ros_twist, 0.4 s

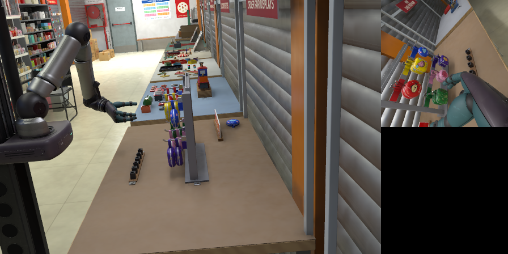R 399 251 200, 99 6 -9, 2 -94 -34, 84, tips 15 -3 124, 24 96 126, 6 96 126, -10 41 66, -22 39 59. Base. Camera 670 -1404 617, -1 95 -30, 100 -1 -9

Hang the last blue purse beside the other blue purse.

twist: {linear: {x: 0.001, y: 0.002, z: -0.001}, angular: {x: 0.00, y: 0.00, z: 0.00}}
gripper: {position: 0.084}
thumb: {thumb_x: 0.000, thumb_y: 0.000, thumb_z: 0.000}
index: {index_x: 0.000, index_y: 0.000, index_z: 0.000}
middle: {middle_x: 0.000, middle_y: 0.000, middle_z: 0.000}
ring: {ring_x: 0.000, ring_y: 0.000, ring_z: 0.000}
little: {little_x: 0.000, little_y: 0.000, little_z: 0.000}
cmd_vel: {linear: {x: 0.157, y: 0.219}, angular: {z: 0.000}}
